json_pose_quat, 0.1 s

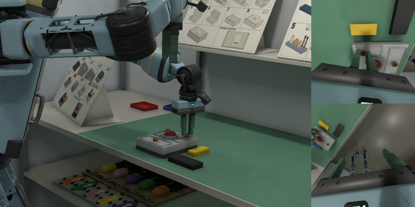R 445 -168 1172, 0 0 -100, 0 -100 0, 110. L 578 180 847, 0 1 -100, -94 -35 -1, 18. Base. Camera 215 -1504 1362, 14 96 -23, 99 -14 2
{"right": {"position": [0.445, -0.168, 1.172], "rotation": [0.001, -1.000, 0.000, -0.001], "gripper": 0.110}, "left": {"position": [0.578, 0.180, 0.847], "rotation": [0.004, -0.822, 0.569, 0.000], "gripper": 0.018}, "base": [0.000, 0.000, 0.000]}

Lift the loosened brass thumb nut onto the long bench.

{"left": {"position": [0.578, 0.180, 0.855], "gripper": 0.012}}
